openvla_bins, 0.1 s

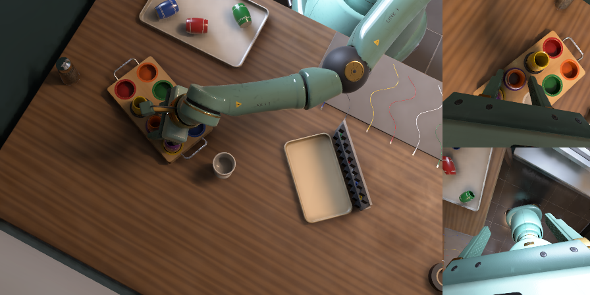R 90 -555 1280, -4 25 97, -16 -96 24, 110. L -142 -54 1333, -52 13 84, 18 -95 25, 50. Camera 1324, 4 -25 -97

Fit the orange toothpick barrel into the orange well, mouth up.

128 128 128 128 128 128 255 128 128 128 128 128 128 40
